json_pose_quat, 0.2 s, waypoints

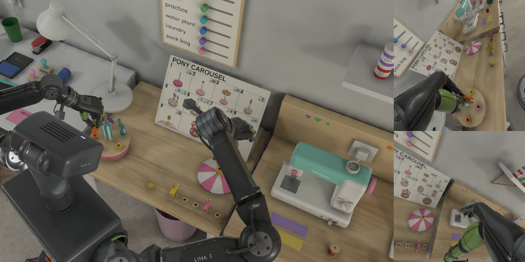R 483 -129 361, 0 0 -100, 100 0 0, 96, tips 15 -12 123, 21 106 124, 4 106 125, -13 107 122, -28 104 102. L 310 340 170, 0 -1 -100, -85 53 -1, 0, tips 15 -37 125, 16 -53 126, 6 -44 66, -10 -41 59, -21 -41 54. Base. Camera -104 -564 1329, 45 43 -78, 72 -69 3
{"right": {"position": [0.483, -0.129, 0.361], "rotation": [0.000, -0.707, -0.707, 0.001], "gripper": 0.096, "thumb": [0.015, -0.012, 0.123], "index": [0.021, 0.106, 0.124], "middle": [0.004, 0.106, 0.125], "ring": [-0.013, 0.107, 0.122], "little": [-0.028, 0.104, 0.102]}, "left": {"position": [0.310, 0.340, 0.170], "rotation": [0.000, 0.485, -0.874, 0.003], "gripper": 0.000, "thumb": [0.015, -0.037, 0.125], "index": [0.016, -0.053, 0.126], "middle": [0.006, -0.044, 0.066], "ring": [-0.010, -0.041, 0.059], "little": [-0.021, -0.041, 0.054]}, "base": [0.000, 0.000, 0.000]}

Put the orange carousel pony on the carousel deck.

{"left": {"position": [0.306, 0.393, 0.149], "rotation": [0.003, 0.500, -0.866, 0.000], "thumb": [0.016, -0.045, 0.122], "index": [0.018, -0.046, 0.124], "ring": [-0.010, -0.041, 0.060]}}
